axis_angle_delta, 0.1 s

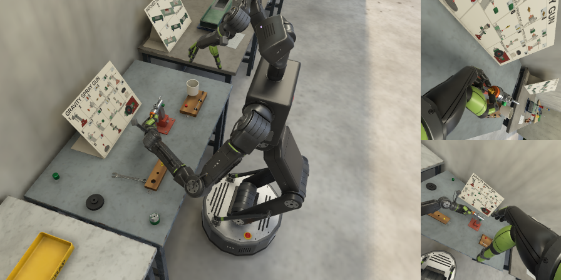R 294 36 1298, 0 0 -100, 100 0 0, 96, tips 15 -12 123, 21 106 124, 4 106 125, -13 107 122, -28 104 102. L 538 58 930, 4 -100 -1, -67 -4 74, 11, tips 18 -29 106, 18 -65 108, 6 -44 67, -10 -41 60, -22 -40 54. Base. Camera 0 1000 2042, 16 -62 -77, -95 -31 6

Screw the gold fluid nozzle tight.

right position: 0.0 0.0 0.0; rotation: 0.93 -0.38 -0.03 0.1
left position: 0.0 -0.1 0.1; rotation: -0.04 1.00 0.02 24.5; gripper: 1.1; thumb: 0.1 0.0 0.0; index: 0.0 0.0 0.0; middle: 0.0 0.0 0.0; ring: 0.0 0.0 -0.1; little: 0.0 0.0 0.0
base: 0.0 0.0 0.0
